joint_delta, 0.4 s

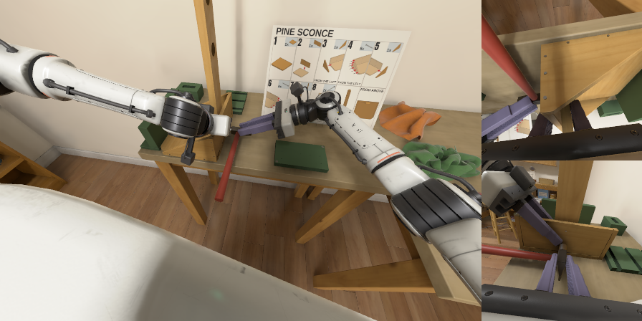R joints 66 2 -61 46 -66 67 -75, 543 161 43, -16 88 -44, 98 18 -1, 21. L joints 106 53 -118 132 40 -76 -80, 510 236 53, 70 13 -70, -17 98 1, 29. Torso joints 291. Base. Head 20 52. Camera 140 20 413, 58 22 -79, 34 -94 -1

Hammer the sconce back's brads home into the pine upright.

R509533499527505519514479 L497513496501495515493471 B500501501 E499500
